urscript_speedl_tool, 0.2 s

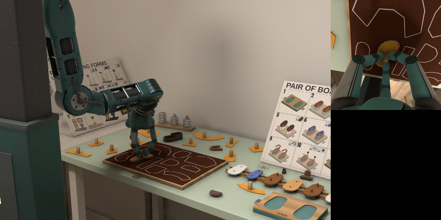R -93 553 1456, 0 100 0, 59 0 -81, 12, tips 0 -15 151, 12 7 151, -12 7 151. Base. Camera 1349, 0 27 96, 100 1 0

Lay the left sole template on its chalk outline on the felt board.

speedl(in_tool([0.000, 0.001, -0.010, 0.00, 0.00, 0.00]), a=5)
rq_move(228)
set_thumb([0.000, -0.008, 0.001])
set_index([0.007, 0.001, 0.001])
set_middle([-0.007, 0.001, 0.001])
set_base([0.000, 0.000, 0.00])
